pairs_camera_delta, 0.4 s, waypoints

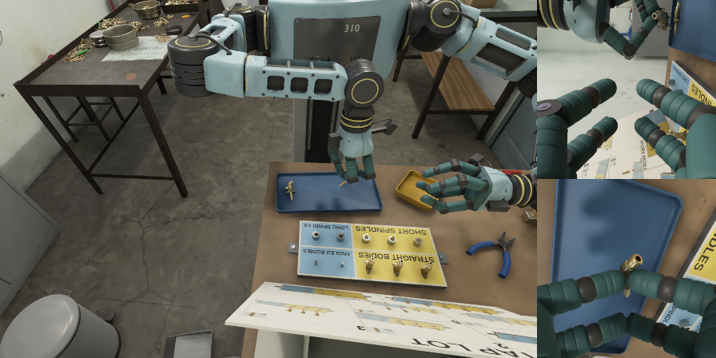R 182 -5 658, 8 75 66, 24 62 -74, 1, tips 19 -8 109, 19 9 110, -19 6 107, -19 -6 108. L 313 15 562, -99 -4 12, 6 67 74, 15, tips 19 15 131, 19 -16 131, -19 -16 131, -19 15 131. Base. Camera 567, -6 -67 -74

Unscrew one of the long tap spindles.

R: position x=-2 y=-3 z=-20 rotation rx=+8.8 ry=+40.7 rz=+39.0 grip=-1 thumb thumb_x=+0 thumb_y=+5 thumb_z=-3 index index_x=+0 index_y=-8 index_z=-6 middle middle_x=+0 middle_y=-4 middle_z=-2 ring ring_x=+0 ring_y=+4 ring_z=-3 | L: position x=-10 y=+1 z=+2 grip=+1 thumb thumb_x=+0 thumb_y=+1 thumb_z=+0 index index_x=+0 index_y=-1 index_z=+0 middle middle_x=+0 middle_y=+1 middle_z=+0 ring ring_x=+0 ring_y=-1 ring_z=+0 | base forward=+0 left=+0 turn_left=+0.0
